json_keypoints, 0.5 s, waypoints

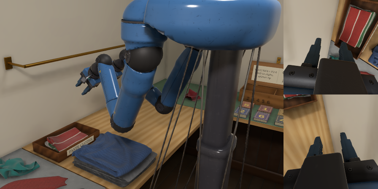R 607 -214 335, 70 0 -72, 72 0 70, 44. L 606 -36 336, 69 0 -72, -72 0 -69, 44. Base. Camera -349 908 769, 50 -80 -33, -84 -54 2
{"right": {"points": [523.6, -213.7, 421.0, 584.2, -213.5, 312.6, 629.9, -213.5, 356.8]}, "left": {"points": [523.1, -35.3, 422.0, 583.4, -35.8, 313.5, 629.3, -35.6, 357.6]}, "base": [0.0, 0.0, 0.000]}

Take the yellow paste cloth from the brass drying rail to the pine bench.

{"right": {"points": [528.8, -300.7, 573.5, 605.0, -301.2, 475.5, 643.5, -301.3, 526.1]}, "left": {"points": [526.7, -120.8, 573.9, 603.0, -120.7, 476.0, 641.5, -120.8, 526.6]}, "base": [0.1, 0.2, 0.000]}
